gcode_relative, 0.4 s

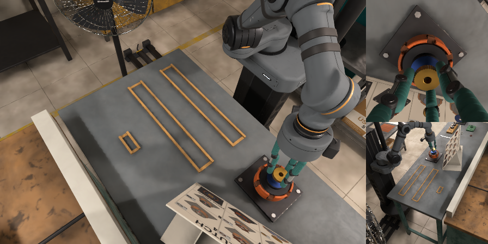R 419 376 116, 7 15 -99, -99 11 -5, 40. Base. Camera 787 377 752, -34 -39 -85, -78 62 3

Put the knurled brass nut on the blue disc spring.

G91 G1 X-0.1 Y0.6 Z-6.6 A0.0 B0.0 C0.0 S31.3
